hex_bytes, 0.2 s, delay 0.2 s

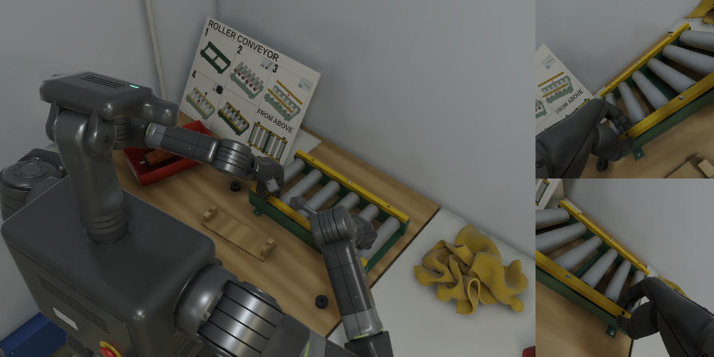R 191 958 676, 0 100 0, 67 0 74, 8, tips 15 35 124, 24 58 125, 7 58 125, -10 43 56, -22 42 51. L 14 957 838, 0 100 0, -68 0 -74, 8, tips 16 -34 124, 24 -58 125, 7 -58 125, -10 -43 56, -22 -42 51. Base. Camera 1026, 1 73 68, 100 -1 0

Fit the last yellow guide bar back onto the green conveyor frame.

800800800800800800FFF7F27BA81C80582F81A80282D818800800800800800800800800800800800800FFF7FC8498368037DB81A80B7D1819800800800800800800800800800
